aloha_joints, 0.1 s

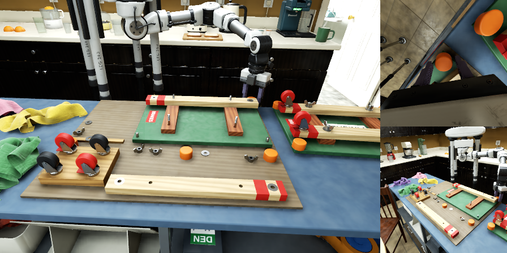R joints -78 98 102 90 81 78 -118, 702 314 849, 1 0 -100, 95 30 1, 55. Torso joints 618. Base. Camera 1288 -400 1263, -70 47 -54, 55 83 2
[-1.363, 1.717, 1.785, 1.573, 1.422, 1.353, -2.054, 0.50, 0.618, 0.000, 0.000, 0.000]

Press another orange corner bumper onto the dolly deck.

[-1.366, 1.731, 1.772, 1.575, 1.409, 1.366, -2.052, 0.50, 0.618, 0.000, 0.000, 0.000]
